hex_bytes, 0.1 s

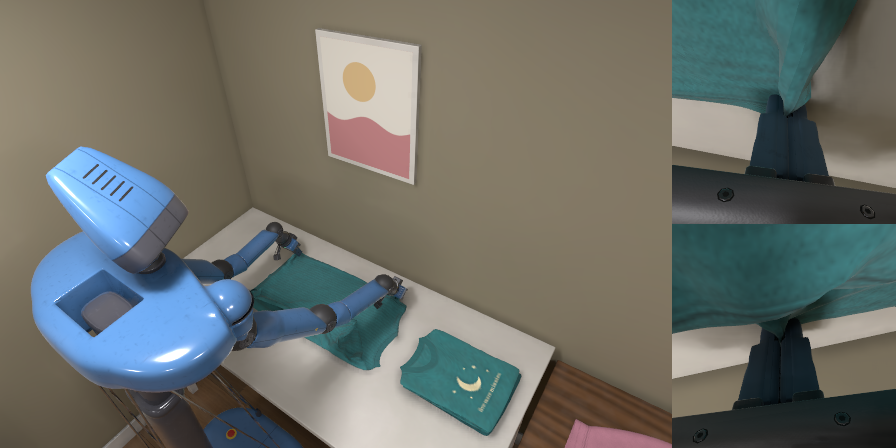R 154 1466 1300, 34 78 52, -79 -6 61, 5. L -295 1467 1575, 32 90 31, -78 6 63, 4. Base. Camera 2286, -5 64 77, 100 8 0

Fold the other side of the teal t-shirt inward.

7E480D7DF8048037D8ED37F87F77EE7EA80082BFFF800800800
